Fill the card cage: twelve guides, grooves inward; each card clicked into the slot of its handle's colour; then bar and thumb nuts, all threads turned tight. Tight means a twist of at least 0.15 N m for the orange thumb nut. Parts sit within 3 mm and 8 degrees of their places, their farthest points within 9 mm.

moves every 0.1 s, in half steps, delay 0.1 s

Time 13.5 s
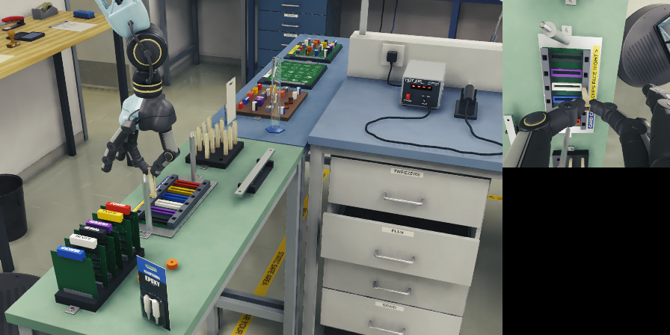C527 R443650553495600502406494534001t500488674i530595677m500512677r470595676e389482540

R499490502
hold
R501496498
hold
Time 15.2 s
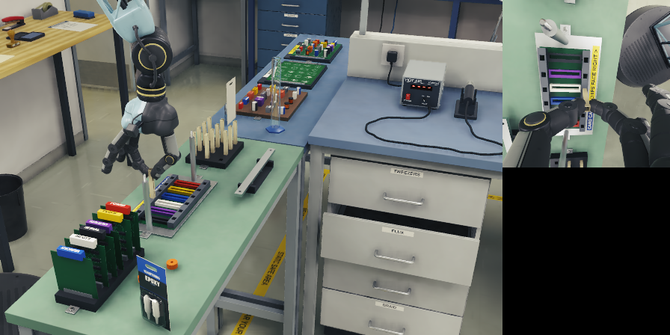C527 R443652552491600503406491533001t500488674i530595677m500512677r470595676e391484538

R500522500
R500524500
R497526501
R497528501
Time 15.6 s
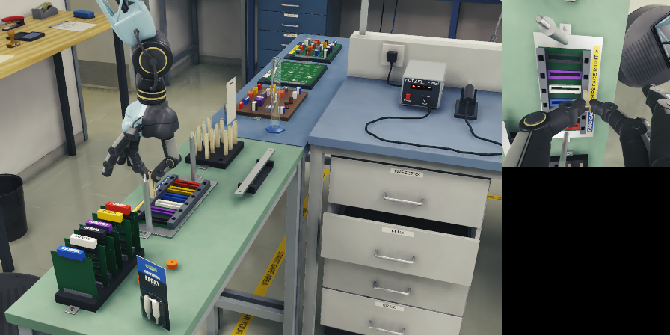C527 R444654552491600503406490533001t500489674i530595677m500512677r470595676e393485538

R500500500
hold
hold
hold
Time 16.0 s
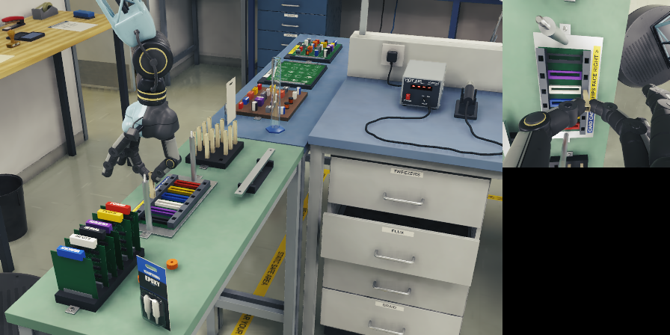C527 R444654552491600504406490533001t500488674i530595677m500512677r470595677e393485538

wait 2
R497502501t500523488m500462478
Rt500510496m500483493
Rt500499500m500499500
Rm500501500
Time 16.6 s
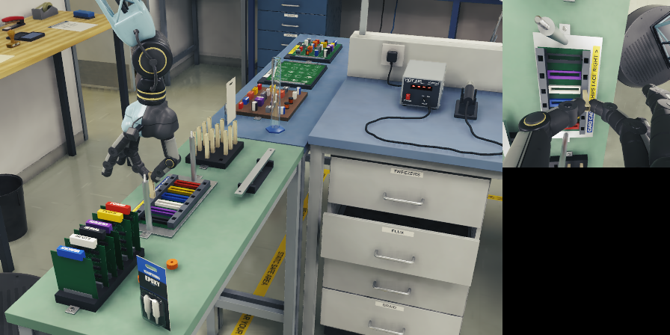C527 R443654552491600504406490533002t500488674i530595677m500513677r470595677e393485538

hold
R500500500t500500499
R500488500t500498500m500501500
R499472502
R499450502
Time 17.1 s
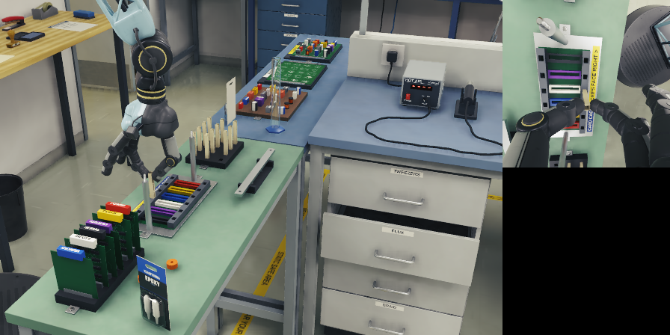C527 R443653552491600504406490533007t500485674i530595677m500515678r470595677e392485538

R502436505i500502499r500502499
R510438525t500498500i500515491m500501500r500515491
R516450548t500497501i500520488m500502500r500520488
R523468574499500497500t500497501i500520487r500520487
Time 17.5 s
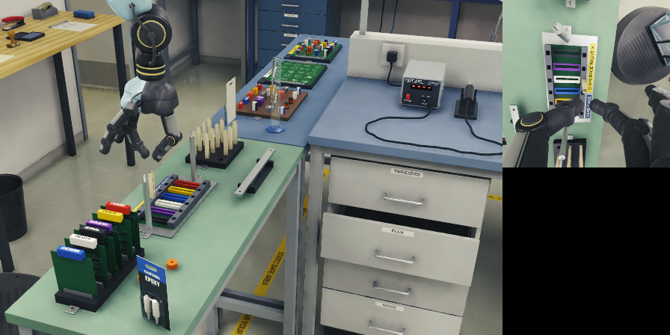C527 R445640556491600503406491533009t500484675i530602673m500516677r470602673e384478541

R527484589t500497501i500514490r500514490
R532494597500500496500i500511492m500501501r500511492
R534500597498500495500
R531500598498500495500i500504496r500504497
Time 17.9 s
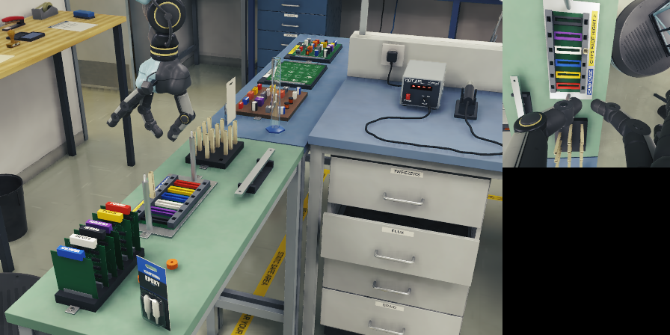C527 R451637574494600502406493533013t500481675i530622659m500518678r470622659e386477549

R530500597498500495500r500501499
R530502596498500495500i500501499
R531508594500500496500i500503497
R528520588500500496500i500503497r500502498
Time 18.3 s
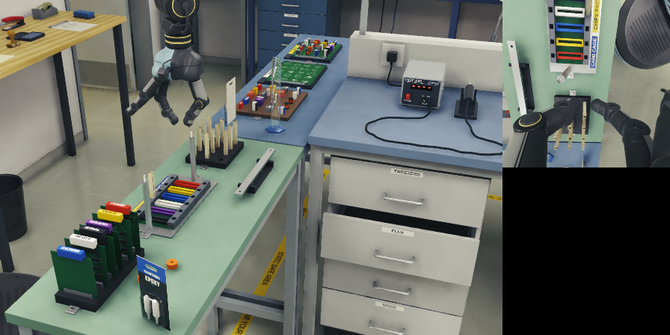C527 R457637595497600500406497533014t500481675i530621661m500518678r470623659e392479561

R523530574i500505496
R515536550
R508536524i500505496
R502528505i500504497
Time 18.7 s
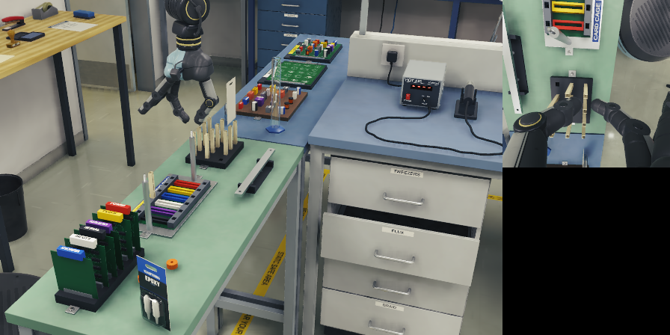C527 R462644609498600500406498533014t500481675i530623659m500518678r470623659e401484569

R500516500i500502498
R500506500
R500502500
hold
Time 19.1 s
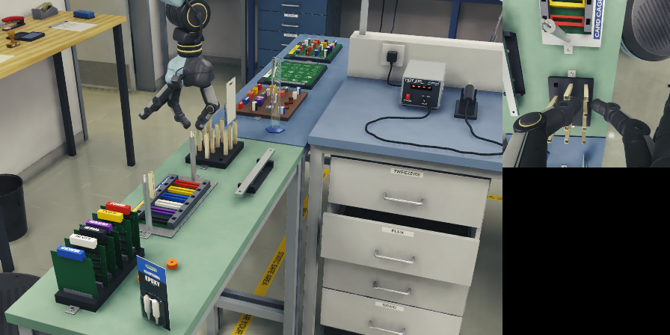C527 R462647609499600500406499533014t500481675i530623658m500518678r470623659e403486570

hold
R500506500
R500512500499500497500
R500520500
R498524499
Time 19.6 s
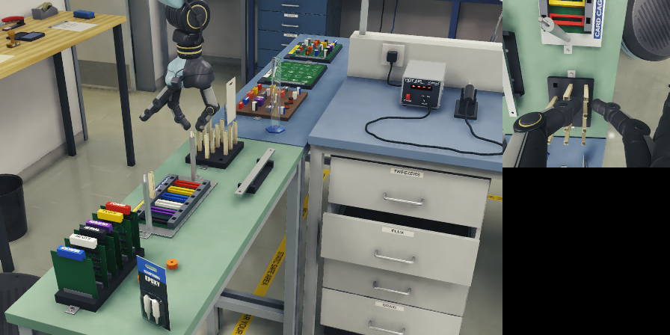C527 R462648609499600500406499533014t500481675i530623659m500518678r470623659e404487571

R498524499
R500520500t500501501i500502498m500497500r500502498
R500512500t500504501m500494500
R500506500t500505500
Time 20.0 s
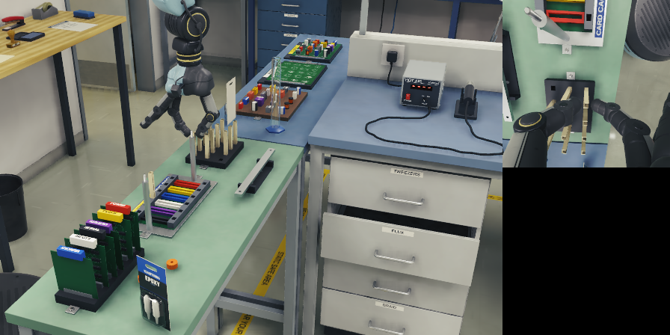C527 R462653609500600500406500533013t500480676i530623659m500517678r470623659e407489572

Rt500506500m500494500
Rt500506500m500494500
Rt500511496i500501499m500482492r500501499
Rt500521489i500498502m500466480r500498502
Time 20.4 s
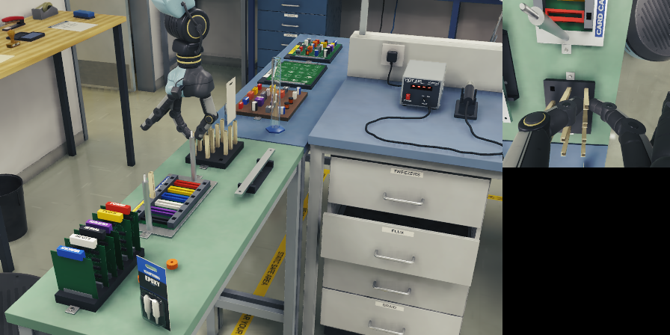C527 R462654609500600500406500533005t500485677i530622660m500513679r470622660e407489573

Rt500530482i500494505m500454468r500494505
Ri500492506m500456469r500492506
Rt500530483i500492506m500454469r500492506
R501500498i500494504r500494504
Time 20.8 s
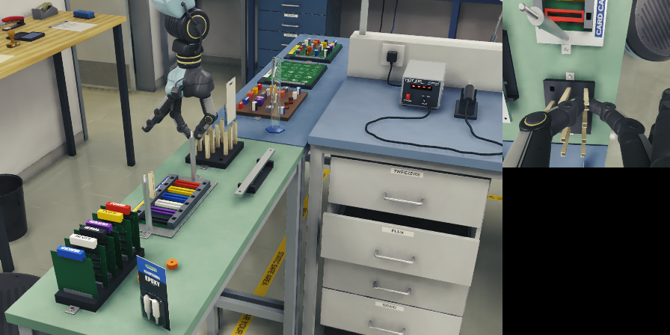C527 R462654609500600500406500533001t500487675i530616665m500511678r470616665e407489573

R501492498i500498501r500498501
R500478500
R496458494500508500500
R494442481500520500500i500504498r500504498
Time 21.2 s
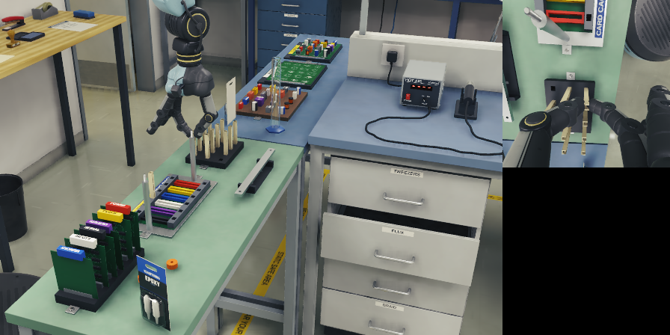C527 R462652609500600500406500533001t500487675i530604673m500511678r470604673e406488572

R488444465500542500500
R484458452501570503500
R483476449503586504500
R484488452501592503500i500499500r500499500
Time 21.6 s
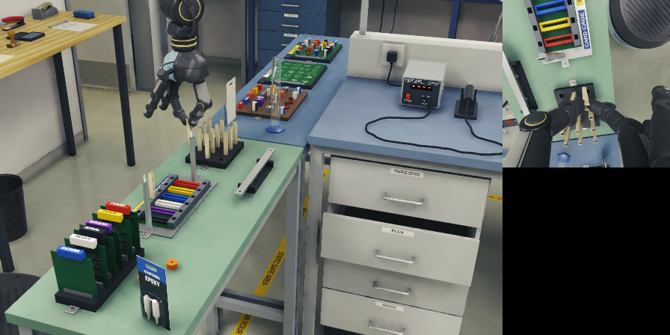C527 R460641602499600500420499561001t500487675i530607671m500511678r470607671e397481570

R486494457501592503500
R487496460502590501500i500497502r500497502e480486521
R487498460502590501500i500495503r500495503
R487498460502590501500
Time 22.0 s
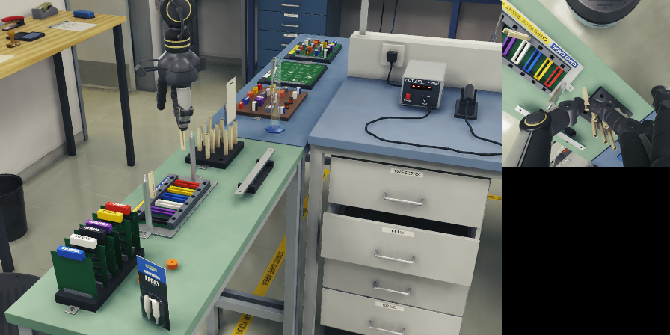C527 R456640593499600502476497597001t500487675i530606671m500511678r470606671e391477573

R487498460502590501500i500498501r500498501
R487500460500590500500i500499500r500499500
R486500462500590500500
R486500462501592498500i500498501r500498501
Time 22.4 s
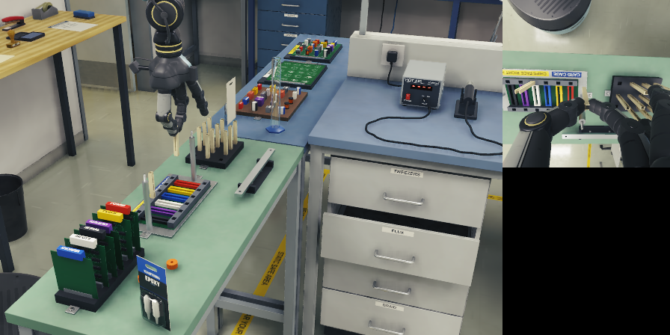C527 R454639584501600504542496591001t500487675i530602673m500511678r470602673e388474576

R487500460501592498500i500496502r500496502
R486500462501590498500
R484500461499590497500
R484500456499592497500
